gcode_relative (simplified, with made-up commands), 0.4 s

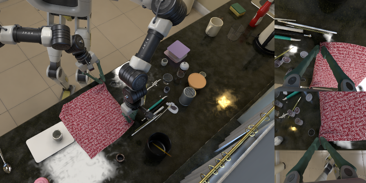R 388 292 28, 14 51 -85, 73 -63 -26, 1. L 575 462 21, 1 2 -100, 72 -69 -1, 7. Camera 1053 414 1065, -52 6 -85, -8 99 12

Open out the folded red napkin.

T1 G91 G1 X0.0 Y0.0 Z0.0 A0.0 B0.0 C0.0 S0.2
T2 G91 G1 X1.6 Y-1.6 Z16.3 A0.0 B0.0 C0.0 S33.1
